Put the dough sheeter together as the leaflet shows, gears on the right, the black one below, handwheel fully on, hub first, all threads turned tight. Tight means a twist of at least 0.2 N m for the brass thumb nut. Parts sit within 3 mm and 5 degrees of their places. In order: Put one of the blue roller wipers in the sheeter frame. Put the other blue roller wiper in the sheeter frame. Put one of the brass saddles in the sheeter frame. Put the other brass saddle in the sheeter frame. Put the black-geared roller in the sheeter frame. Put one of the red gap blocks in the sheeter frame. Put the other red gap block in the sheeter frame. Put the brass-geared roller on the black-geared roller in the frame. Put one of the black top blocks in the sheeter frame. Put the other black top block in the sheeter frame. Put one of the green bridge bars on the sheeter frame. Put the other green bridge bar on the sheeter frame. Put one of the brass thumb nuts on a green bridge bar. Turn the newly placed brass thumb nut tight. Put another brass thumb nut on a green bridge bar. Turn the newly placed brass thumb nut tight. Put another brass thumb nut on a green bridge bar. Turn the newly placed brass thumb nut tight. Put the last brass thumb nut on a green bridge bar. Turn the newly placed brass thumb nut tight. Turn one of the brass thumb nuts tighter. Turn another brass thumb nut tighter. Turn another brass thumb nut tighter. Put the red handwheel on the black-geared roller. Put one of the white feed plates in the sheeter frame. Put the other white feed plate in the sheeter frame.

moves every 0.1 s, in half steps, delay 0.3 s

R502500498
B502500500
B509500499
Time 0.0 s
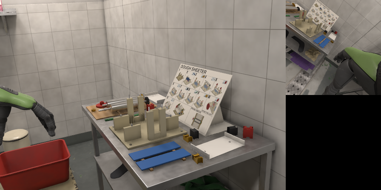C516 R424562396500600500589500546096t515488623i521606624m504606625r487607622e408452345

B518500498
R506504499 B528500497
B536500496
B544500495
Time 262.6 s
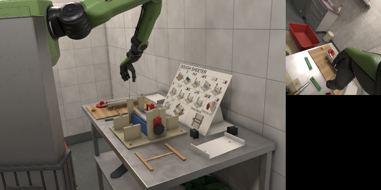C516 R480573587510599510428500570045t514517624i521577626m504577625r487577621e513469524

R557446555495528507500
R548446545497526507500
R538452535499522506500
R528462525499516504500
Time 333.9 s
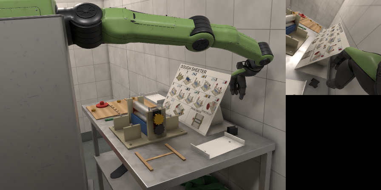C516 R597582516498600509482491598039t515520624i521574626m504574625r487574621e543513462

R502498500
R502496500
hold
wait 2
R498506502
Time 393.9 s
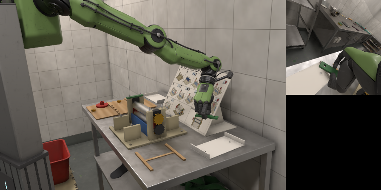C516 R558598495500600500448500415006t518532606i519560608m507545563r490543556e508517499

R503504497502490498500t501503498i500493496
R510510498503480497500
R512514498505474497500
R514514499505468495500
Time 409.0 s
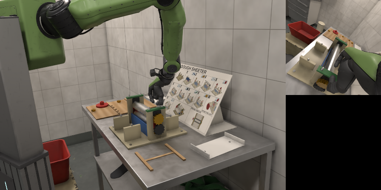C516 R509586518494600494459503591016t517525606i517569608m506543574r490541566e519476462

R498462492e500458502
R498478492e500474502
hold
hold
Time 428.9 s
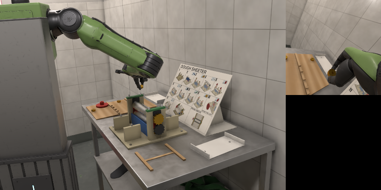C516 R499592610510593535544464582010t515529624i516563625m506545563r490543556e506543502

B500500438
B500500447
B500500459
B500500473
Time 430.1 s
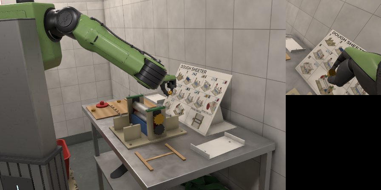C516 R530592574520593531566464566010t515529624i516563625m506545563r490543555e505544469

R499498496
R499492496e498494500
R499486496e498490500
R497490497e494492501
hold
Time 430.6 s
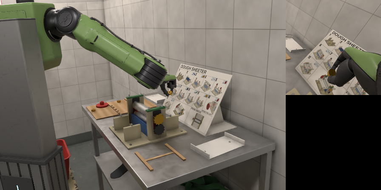C516 R530591574520593531566464566010t515529624i516563625m506545563r490543555e505543469

R499500496
hold
hold
R491490486500494500500
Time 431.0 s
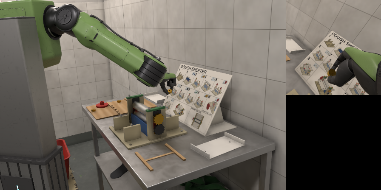C516 R529589574520593531566464566010t515529624i516563625m506545563r490543555e505542469

R481480477498490500500
R468474476494484501500
R460474478493480504500
R455476483489480504500
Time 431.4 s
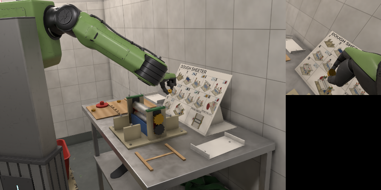C516 R529589573520593531565464567010t515529624i516563625m506545563r490543555e506539468

R455478491487480505500
R453480500487480505500
R452484504485480505500
R448488507482480504500
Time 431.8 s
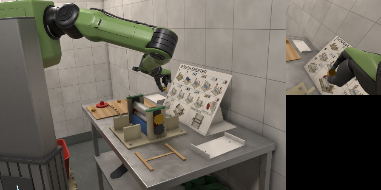C516 R521583570514595528556469577010t515529624i516563625m506545563r490543555e516516470

R445490512482480504500
R442494514482480504500
R439498513482480504500
R444506508483482506500
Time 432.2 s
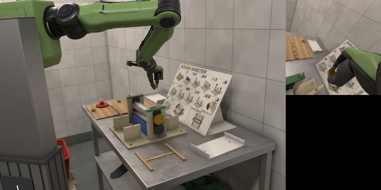C516 R510580571508598519544480587010t515529624i516563625m506545563r490543555e522491488

R452510504485484505500
R465512499486488503500
R477510497490492502500
R489506496
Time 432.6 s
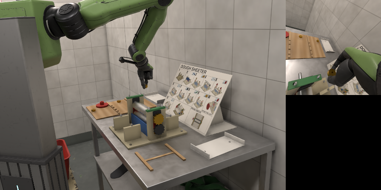C516 R497580573502600507532493595010t515529624i516563625m506545563r490543555e518475512

hold
hold
hold
hold
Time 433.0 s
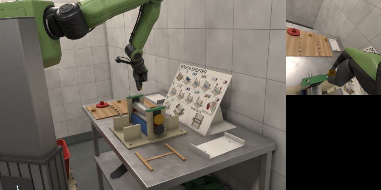C516 R492582573500600499526501597010t515529624i516563625m506545563r490543555e513471523

R500498500500500500500
Rt501514496i501489497
hold
hold
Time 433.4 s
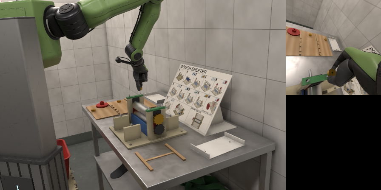C516 R492582573500600499526501597010t515529624i516563625m506545563r490543555e513471523

R502500498
R502502498
hold
hold
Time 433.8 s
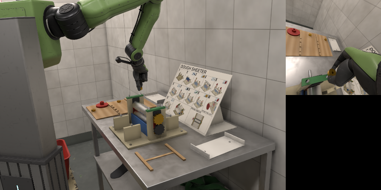C516 R492582573500600499526501597010t515530624i515564625m506545563r490543555e513471523

R500500498500502500500
hold
R500500498500500500500
hold
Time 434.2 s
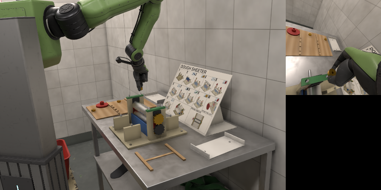C516 R492583573500600499526501597010t515530624i515564625m506545563r490543555e513471524

R499506496e500508500
R499518496e500518500
R500522498e498522502
R500514498e498514502
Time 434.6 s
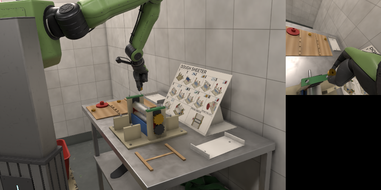C516 R492583573500600499526501596010t515530624i515564625m506545563r490543555e513471524

hold
R500498498
hold
hold
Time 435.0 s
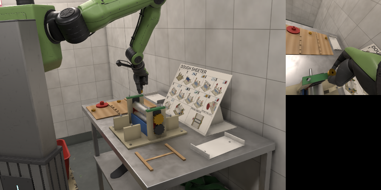C516 R492587573500600499526501597010t515530624i515564625m506545563r490543555e513475524

hold
R500502498
R500506498e500506500
R500508498e500510498
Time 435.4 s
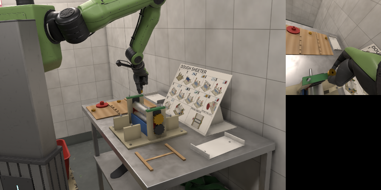C516 R492587573500600499526501596010t515530624i515564625m506545563r490543555e513475524

Re500504500
hold
hold
R499500494t501511497i502489497
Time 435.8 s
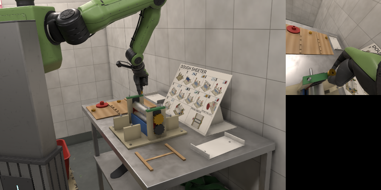C516 R492588573500600499526501596010t515530624i515564625m506545563r490543555e513476524

R498500492t501505499i501496499
R498502490t500499500i500501500
R497502486500502500500t500497500i500501500
R495500487t500496500i500502500
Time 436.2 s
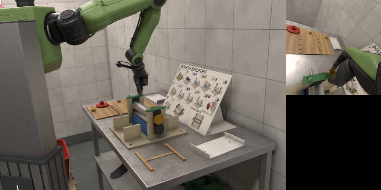C516 R492588573500600499526501596010t515530624i515565625m506545563r490543555e513476523

R495500487t500495500i500501499
R497502486t500489500i500507499m500499504r500498504
R497502486t500482500i501516499m500498507r500497506
R498500488500502500500t500481500i501521499m500498507r500498508
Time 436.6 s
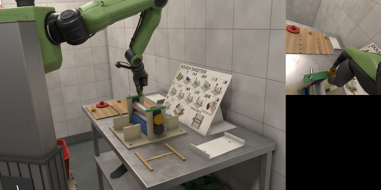C516 R491588572501600500527500596016t515527624i515571626m506545563r490543555e514477522

R498500490i501515499m500500506
R496500491t500493500i500504500m500500505r500500504
R496500491i499497501
Rr500500502
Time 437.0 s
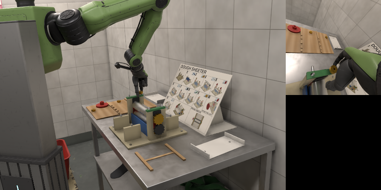C516 R491588570501600500528500596043t515509624i515590625m506543570r490541563e515478520

hold
Ri500499500
hold
hold
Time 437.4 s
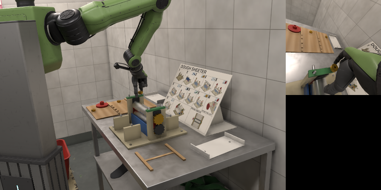C516 R490588569501600500528500596048t515504624i515590625m506543574r490541565e516479519

hold
R501498496
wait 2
R500498498500500500500
hold
